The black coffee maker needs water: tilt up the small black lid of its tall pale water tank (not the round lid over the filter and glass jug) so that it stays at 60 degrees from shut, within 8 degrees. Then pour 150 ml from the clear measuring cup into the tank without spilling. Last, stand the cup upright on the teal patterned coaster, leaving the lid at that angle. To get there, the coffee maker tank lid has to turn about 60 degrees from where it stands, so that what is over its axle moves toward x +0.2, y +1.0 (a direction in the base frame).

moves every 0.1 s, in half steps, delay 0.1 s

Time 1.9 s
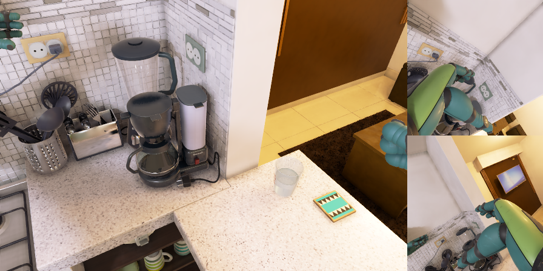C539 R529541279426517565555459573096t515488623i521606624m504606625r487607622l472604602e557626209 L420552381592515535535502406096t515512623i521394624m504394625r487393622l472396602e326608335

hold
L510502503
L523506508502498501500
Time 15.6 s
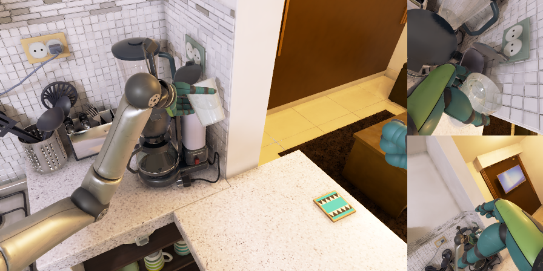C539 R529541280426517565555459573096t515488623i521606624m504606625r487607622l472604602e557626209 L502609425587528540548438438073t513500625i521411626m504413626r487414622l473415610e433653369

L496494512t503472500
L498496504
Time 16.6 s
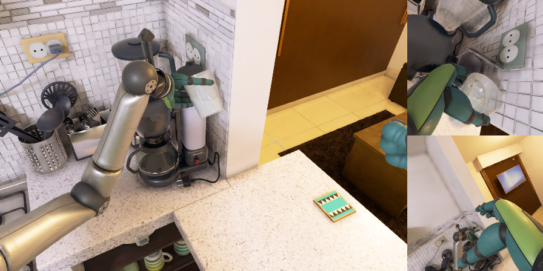C539 R529541280426517565555459573096t515488623i521606624m504606625r487607622l472604602e557626209 L501607428588527539547436439073t515500625i521411626m504413626r487415622l473415610e434651370

L497500505483500489500
L497500505481500488500
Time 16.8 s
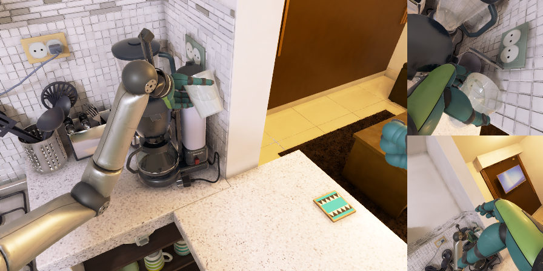C539 R529541279426517565555459573096t515488623i521606624m504606625r487607622l472604602e557626209 L501608428588527538546434441073t515500625i521411626m504413626r487415622l473415610e434650369

L497500505483500489500
L497498505483500489500
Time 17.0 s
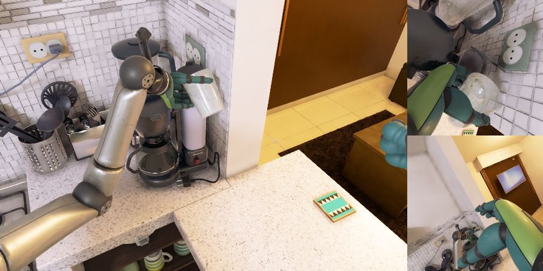C539 R529541280426517565555459573096t515488623i521606624m504606625r487607622l472604602e557626209 L501608429590526536543428446073t515500625i521411626m504413626r487415622l473415610e436650369

L497498505483500489500
L498500504485500490500
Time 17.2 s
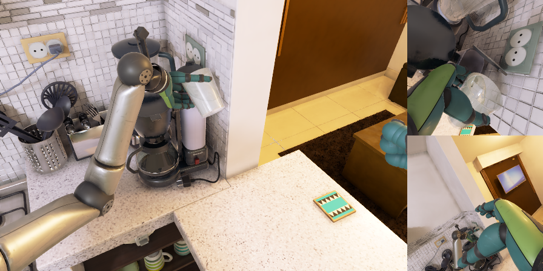C539 R529541280426517565555459573096t515488623i521606624m504606625r487607622l472604602e557626209 L500608429591524534539423450073t515500625i521411626m504413626r487415622l473415610e437649369

L497500501485500490500
L496498503487500491500t502469499m501509498r500504500l500501500
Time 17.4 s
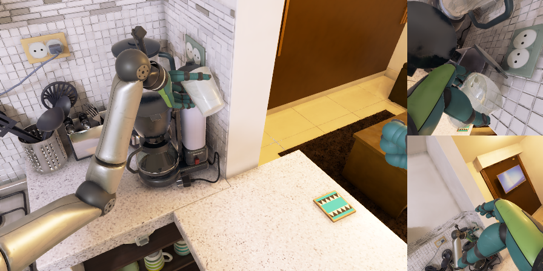C539 R529541280426517565555459573096t515488623i521606624m504606625r487607622l472604602e557626209 L500607430592522533536419455073t515500625i521411626m504413626r487415622l473415610e438649369

L498498504487500491500
L499498502487500491500
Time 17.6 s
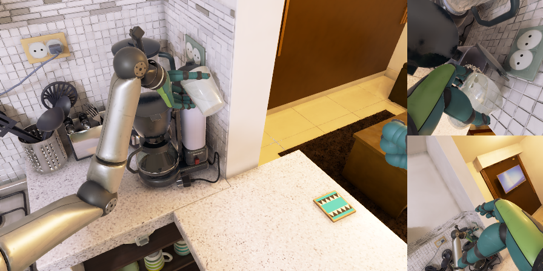C539 R529541279426517565555459573096t515488623i521606624m504606625r487607622l472604602e557626209 L500607430592521532533415459073t515500625i521411626m504413626r487414622l473415610e439648368

L499498502489500492500
L496500503490500493500
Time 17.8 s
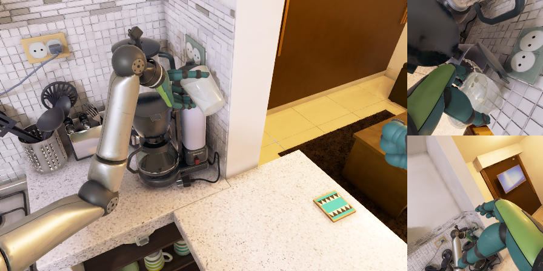C539 R529541280426517565555459573096t515488623i521606624m504606625r487607622l472604602e557626209 L500607430593520531531413463073t515499625i521411626m504412625r487414622l473416610e440648368

L496500503490500493500
L499500502489500494500
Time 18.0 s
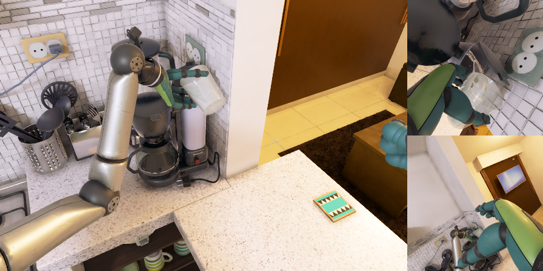C539 R529541279426517565555459573096t515488623i521606624m504606625r487607622l472604602e557626209 L500607430594518530528410467073t515499625i521410626m504412625r487414622l473416610e441648368

L499498502489498494500
L498500504490498493500e499496502
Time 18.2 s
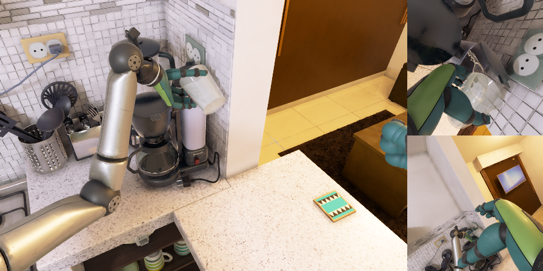C539 R529541279426517565555459573096t515488623i521606624m504606625r487607622l472604602e557626209 L500607430594517529526408470073t515499625i521410626m504412625r487414622l473416610e441647368

L498500504492500494500
L496500503493502496500
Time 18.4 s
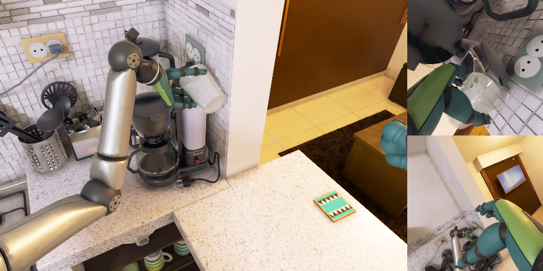C539 R529541279426517565555459573096t515488623i521606624m504606625r487607622l472604602e557626209 L499607431594515530523406474073t515499625i521410626m504412625r487414622l473416610e441647368

L497498501493500496500
L499498502494500495500
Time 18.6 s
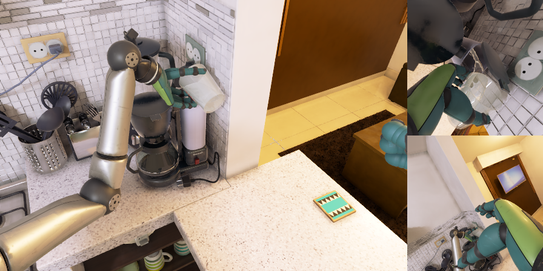C539 R529541280426517565555459573096t515488623i521606624m504606625r487607622l472604602e557626209 L499607431595515529522405476073t515499625i521410626m504412625r487414622l473416610e441646368

L500500500494500495500
L500500500495500497500
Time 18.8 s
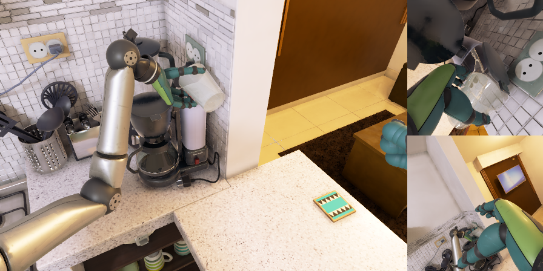C539 R529541279426517565555459573096t515488623i521606624m504606625r487607622l472604602e557626209 L499607431595513528520404479073t515499625i521410626m504412625r487414622l473416610e442646368

L499500502496500498500
hold
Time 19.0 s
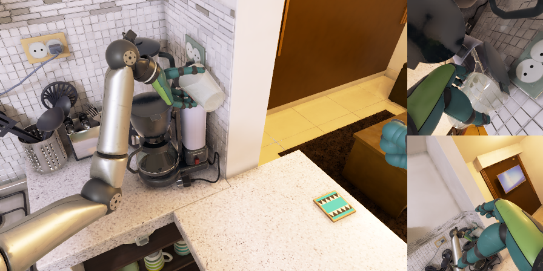C539 R529541279426517565555459573096t515488623i521606624m504606625r487607622l472604602e557626209 L499607431595513528519404481073t515499625i521410626m504412625r487414622l473416610e442646368

L500500500502500501500
L503500495511500508500
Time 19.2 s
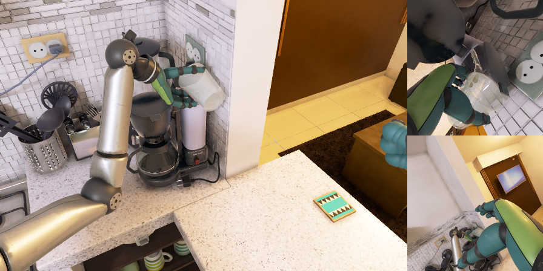C539 R529541279426517565555459573096t515488623i521606624m504606625r487607622l472604602e557626209 L499607432595513528518403481073t515499625i521411626m504412625r487414622l473416610e442646368

L504500493521500516500
L505498491526500518500
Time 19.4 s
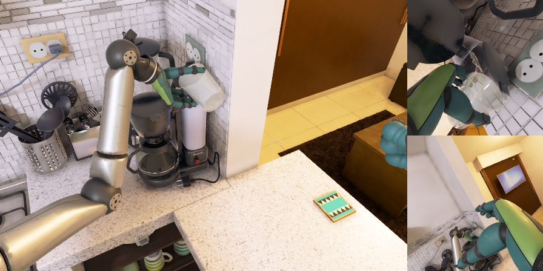C539 R529541279426517565555459573096t515488623i521606624m504606625r487607622l472604602e557626209 L499607431595514529521405478073t515499625i521411626m504412625r487414622l473416610e442646368

L504498493530500520500t500470499i500519499m500510499
L504500493532500521500
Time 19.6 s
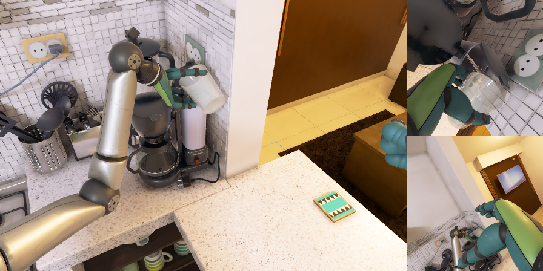C539 R529541279426517565555459573096t515488623i521606624m504606625r487607622l472604602e557626209 L500607430594518530527409468073t515499625i521411626m504412625r487414622l473416610e440647368

L505502494532500521500
L506500492532500521500
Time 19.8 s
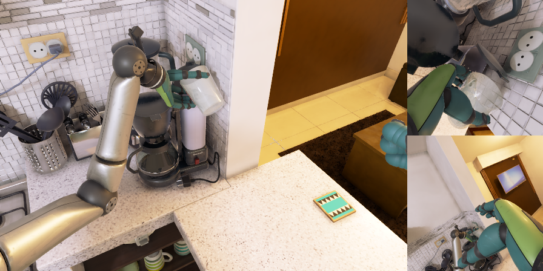C539 R529541279426517565555459573096t515488623i521606624m504606625r487607622l472604602e557626209 L500607430592522533535416458073t515499625i521410626m504412625r487414622l473416610e438648369

L506498489532500521500
L506498489530500520500e474508507
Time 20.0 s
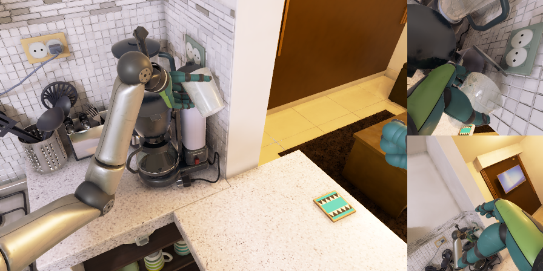C539 R529541279426517565555459573096t515488623i521606624m504606625r487607622l472604602e557626209 L501608429590525535541425448073t515499625i521410626m504412625r487414622l473416610e436650369

L505498491528500519500
L503498495517500511500
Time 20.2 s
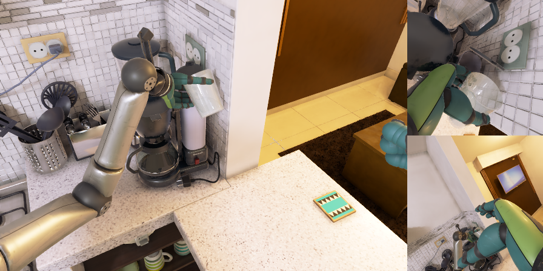C539 R529541279426517565555459573096t515488623i521606624m504606625r487607622l472604602e557626209 L501607428588528539547435440073t515499625i521410626m504412625r487414622l473416610e434650370

hold
L498500499
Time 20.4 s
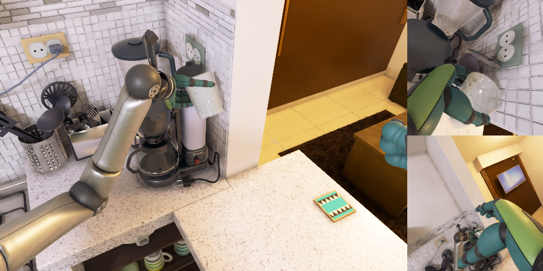C539 R529541280426517565555459573096t515488623i521606624m504606625r487607622l472604602e557626209 L501607427587529541550442435073t515499625i521410626m504412625r487414622l473416610e432651370

L498500499500500500500
hold
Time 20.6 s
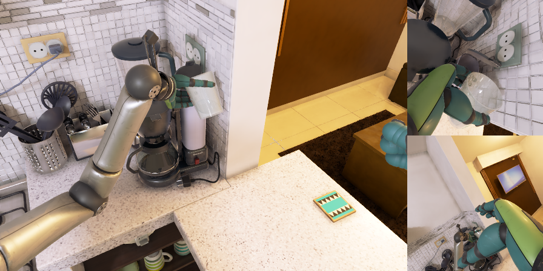C539 R529541279426517565555459573096t515488623i521606624m504606625r487607622l472604602e557626209 L501607427587529541550443435073t515499625i521410626m504412625r487414622l473416610e432651370

hold
hold
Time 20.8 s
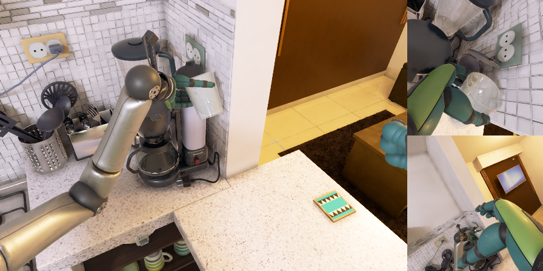C539 R529541279426517565555459573096t515488623i521606624m504606625r487607622l472604602e557626209 L501607427586529541550443435073t515499625i521410626m504412625r487414622l473416610e432651370

hold
hold
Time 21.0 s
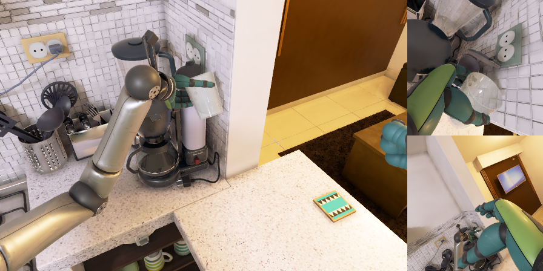C539 R529541279426517565555459573096t515488623i521606624m504606625r487607622l472604602e557626209 L501607427586529541550443435073t515499625i521410626m504412625r487414622l473416610e432651370

hold
hold
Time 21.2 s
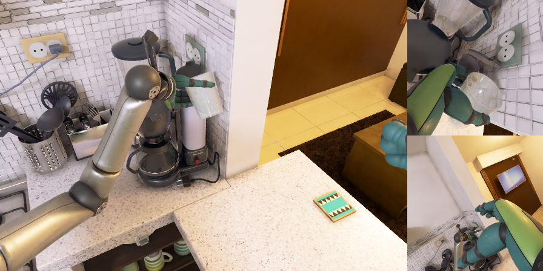C539 R529541279426517565555459573096t515488623i521606624m504606625r487607622l472604602e557626209 L501607427586529541550443435073t515499625i521410626m504412625r487414622l473416610e432651370

hold
hold
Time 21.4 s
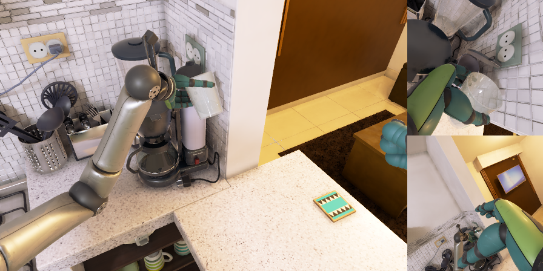C539 R529541279426517565555459573096t515488623i521606624m504606625r487607622l472604602e557626209 L501607427586529541550443435073t515499625i521410626m504412625r487414622l473416610e432651370

L502504488503504499500
L505512473504510500500
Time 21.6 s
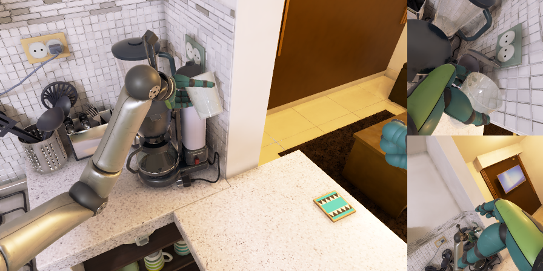C539 R529541279426517565555459573096t515488623i521606624m504606625r487607622l472604602e557626209 L501607427586529541550443435073t515499625i521410626m504412625r487414622l473416610e432651370

L512520456506516501500
L517526441509520500500
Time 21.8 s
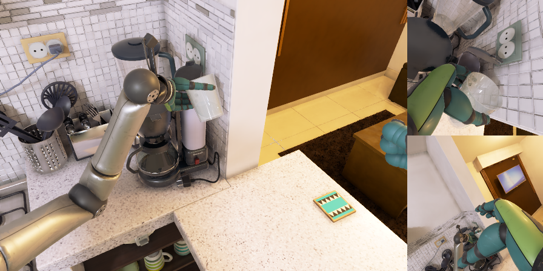C539 R529541279426517565555459573096t515488623i521606624m504606625r487607622l472604602e557626209 L502609424588529538548444432073t515499625i521410626m504412625r487414622l473416610e431653369

L527534431513526500500
L540542428516530499500e475550475
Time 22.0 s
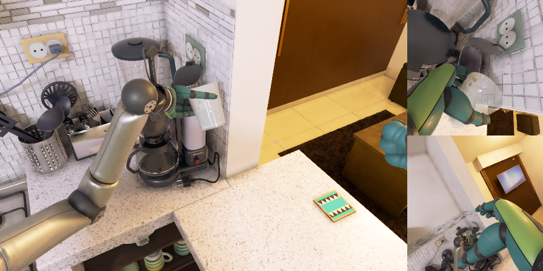C539 R529541279426517565555459573096t515488623i521606624m504606625r487607622l472604602e557626209 L504611418590527533543446427073t515499625i521410626m504412625r487414622l473416610e430657367

L554550431519530499500e475548474
L564552443522528498500e481546472
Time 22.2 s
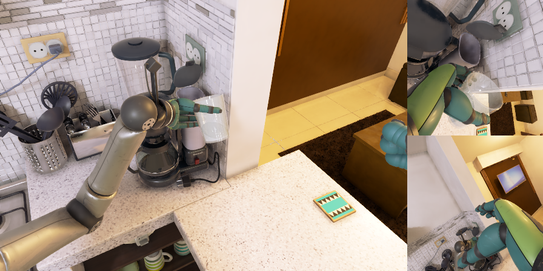C539 R529541279426517565555459573096t515488623i521606624m504606625r487607622l472604602e557626209 L508616409594526524534451420073t515499625i521410626m504412625r487414622l473416610e427663365

L576554459522526498500e490540472
L583554476522524496500e498530474
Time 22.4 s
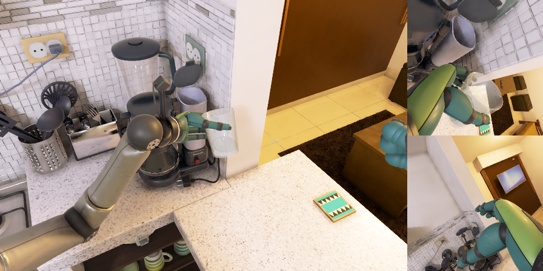C539 R529541279426517565555459573096t515488623i521606624m504606625r487607622l472604602e557626209 L515621403596523516525458413073t515499625i521410626m504412625r487414622l473416610e425668361

L589552490523520494500e508522477
L590550500522516493500e517514480
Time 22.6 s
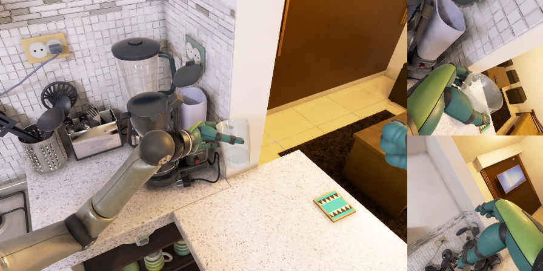C539 R529541279426517565555459573096t515488623i521606624m504606625r487607622l472604602e557626209 L524627399597521509516465408073t515499625i521410626m504412625r487414622l473416610e425671358

L593548504521514495500e528508481
L596546503520512497500e539502482
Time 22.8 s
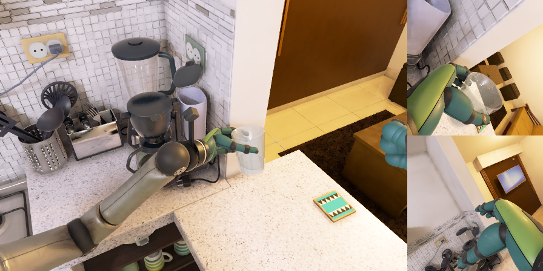C539 R529541279426517565555459573096t515488623i521606624m504606625r487607622l472604602e557626209 L532631399598519505511471405073t515499625i521410626m504412625r487414622l473416610e427673356

L598544499517508498500e548496482
L594542497516506499500
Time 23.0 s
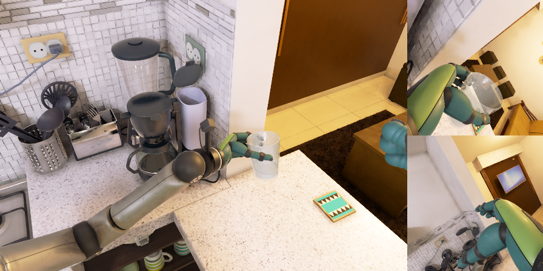C539 R529541280426517565555459573096t515488623i521606624m504606625r487607622l472604602e557626209 L545638399599517501504480402073t515499625i521410626m504412625r487414622l473416610e431673354

L596538494515504501500
L597536492514502503500
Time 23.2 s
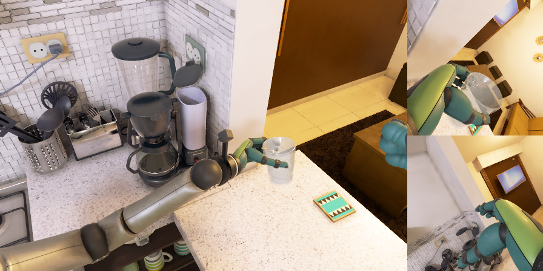C539 R529541279426517565555459573096t515488623i521606624m504606625r487607622l472604602e557626209 L556643398599516499501486401073t515499625i521410626m504412625r487414622l473416610e437672352

L599536488513500505500
L597536488513496505500
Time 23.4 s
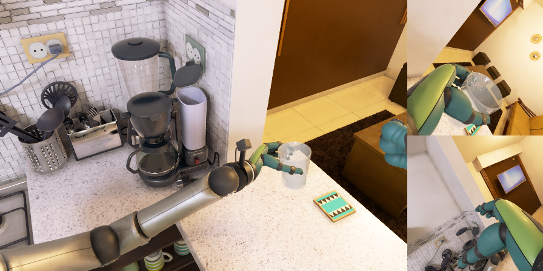C539 R529541280426517565555459573096t515488623i521606624m504606625r487607622l472604602e557626209 L566647397598518498500492400073t515499625i521410626m504412625r487414622l473416610e445670349

L595540487511494506500e584460456
L588548487511496506500
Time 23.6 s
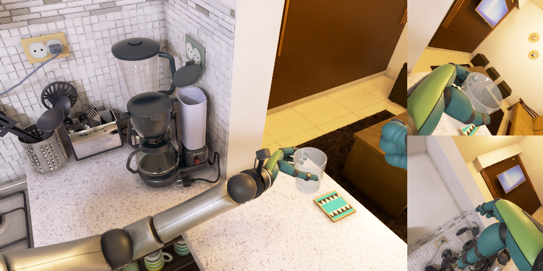C539 R528541280426517565555459573096t515488623i521606624m504606625r487607622l472604602e557626209 L577651396598519500501497400073t515499625i521410626m504412625r487414622l473416610e454667344

L573556493509496505500
L562562494504496505500e565438471
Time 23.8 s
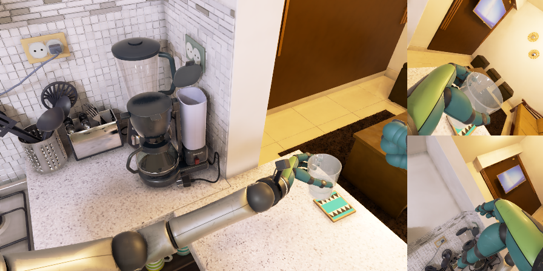C539 R529541279426517565555459573096t515488623i521606624m504606625r487607622l472604602e557626209 L585655395598521502502500400073t515499625i521410626m504412625r487414622l473416610e462662340

L540554496503498504500e547438488
L520540506e538446488
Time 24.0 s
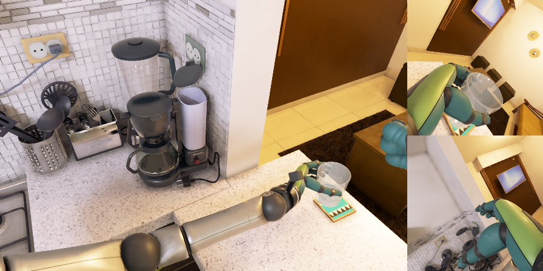C539 R529541279426517565555459573096t515488623i521606624m504606625r487607622l472604602e557626209 L594664394597523503503503400073t515499625i521410626m504412625r487414622l473416610e469656336

L507524513502496501500e533458481
L505518503500498500500e528468476
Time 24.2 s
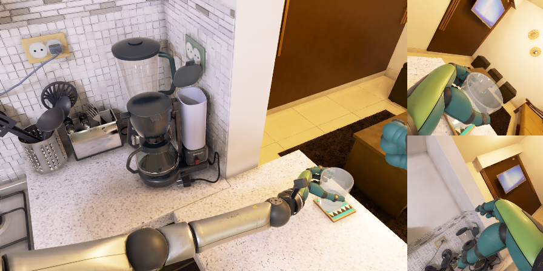C539 R529541279426517565555459573096t515488623i521606624m504606625r487607622l472604602e557626209 L596667394597523504503505400073t515499625i521410626m504412625r487414622l473416610e473650335

L504520493499500502500e518480482
L504512493e509492491
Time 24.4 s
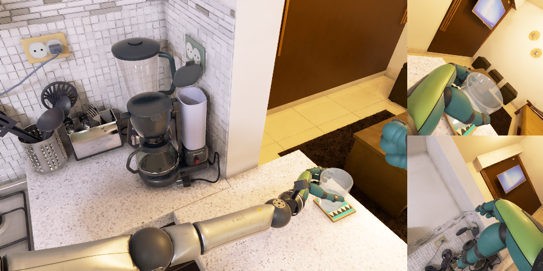C539 R529541279426517565555459573096t515488623i521606624m504606625r487607622l472604602e557626209 L597670395597523505504505400073t515499625i521410626m504412625r487414622l473416610e476647333

L500504500499500502500
hold
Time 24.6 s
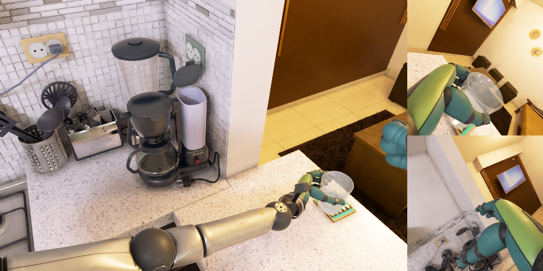C539 R529541279426517565555459573096t515488623i521606624m504606625r487607622l472604602e557626209 L597671394597523505504505400073t515499625i521410626m504412625r487414622l473416610e477646332

hold
hold
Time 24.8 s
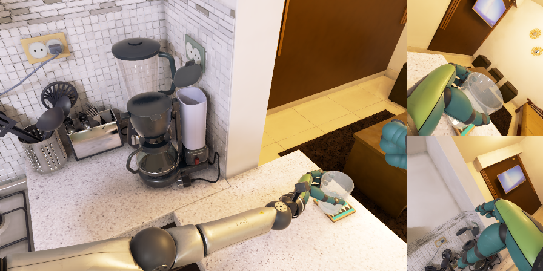C539 R529541279426517565555459573096t515488623i521606624m504606625r487607622l472604602e557626209 L597671394597524504503504400073t515499625i521410626m504412625r487414622l473416610e477646332

hold
hold
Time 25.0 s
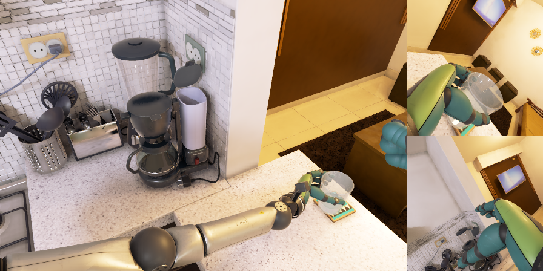C539 R529541279426517565555459573096t515488623i521606624m504606625r487607622l472604602e557626209 L597671394597524504503504400073t515499625i521410626m504412625r487414622l473416610e477646332

hold
Lt500473500i499517499m501509499r501504500
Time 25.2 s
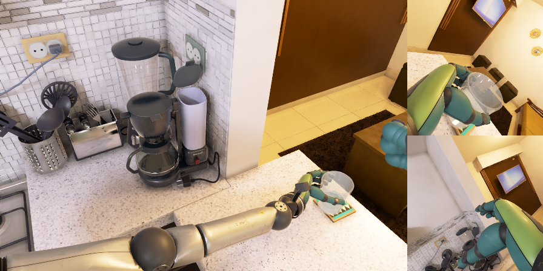C539 R529541279426517565555459573096t515488623i521606624m504606625r487607622l472604602e557626209 L597671394597524504503504400073t515499625i521410626m504412625r487414622l473416610e477646332

Lt500488501i499508500m500504500r500502500
Lt500501500i500499500m499500500r499500500
